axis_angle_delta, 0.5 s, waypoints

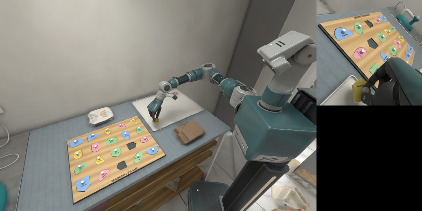R 507 -271 83, -1 -1 -100, 62 78 -2, 1, tips 15 36 124, 16 59 126, 7 45 65, -10 42 58, -21 41 52. Base. Camera 435 457 735, 6 -80 -60, -100 -9 2

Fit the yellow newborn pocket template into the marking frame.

position: 8.5 18.5 -0.6; rotation: -0.01 -0.03 -1.00 27.7; gripper: 0.1; thumb: 0.1 0.8 -0.2; index: 0.1 -0.8 -0.2; middle: 0.0 -0.1 0.0; ring: 0.0 0.0 0.0; little: 0.0 0.0 0.0
base: 0.0 0.0 0.0
